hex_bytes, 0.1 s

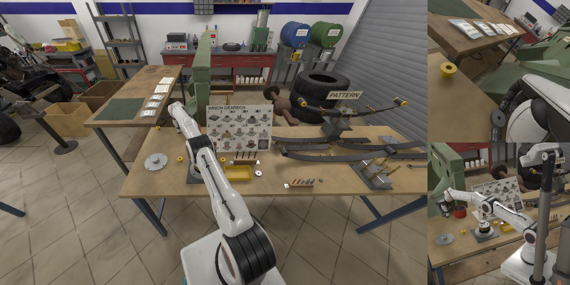R -269 722 912, -1 100 1, -17 -1 99, 18, tips 24 38 155, 24 94 156, 9 62 105, -14 57 94, -31 55 85. Base. Camera 720, 0 69 73, 100 0 0

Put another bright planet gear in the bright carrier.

800800800800800800EEC7FF8637E680F7A97DC8008017DD8037FF7DA80980D7D8800800800
